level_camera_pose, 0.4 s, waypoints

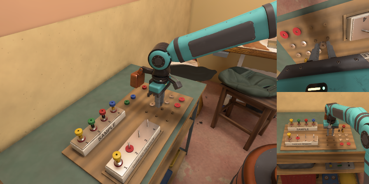R 74 481 569, 0 100 0, -56 0 -83, 25. Camera 1279, -3 59 81, 100 4 0
R519620392500600500444500417025

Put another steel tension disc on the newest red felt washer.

R499609359500600500444500417000
